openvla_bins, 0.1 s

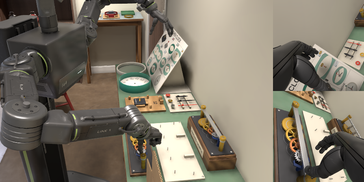R 38 198 919, 0 88 48, 62 -38 69, 44, tips 19 14 104, 20 71 106, 6 70 106, -8 33 55, -18 33 50. L 119 -282 1302, 0 88 48, -95 -15 28, 81, tips 13 10 103, 18 -89 104, 3 -90 105, -11 -90 102, -24 -88 86. Base. Camera 694, 0 -88 -48

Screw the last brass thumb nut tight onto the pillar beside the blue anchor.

129 128 129 128 128 128 130 127 127 128 128 128 128 128 128 128 128 128 128 128 128 128 128 128 128 128 128 128 255 128 128 128 128 128 128 128 128 128 128 128 128 128 128 128 128 128 128
